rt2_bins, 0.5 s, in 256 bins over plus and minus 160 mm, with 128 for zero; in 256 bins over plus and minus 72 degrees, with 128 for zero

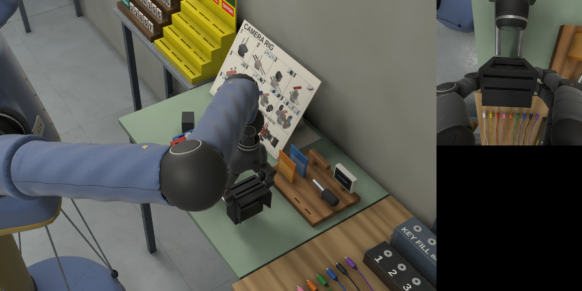R 680 -198 144, 1 1 -100, 93 36 1, 90, tips 0 -58 176, 15 54 178, -15 54 178. Base. Camera 406 -1204 1342, 14 70 -70, 98 -20 -1

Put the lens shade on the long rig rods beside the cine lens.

0 124 137 128 128 128 128 129 128 128 128 128 128 128 128 128 128 128 128 128
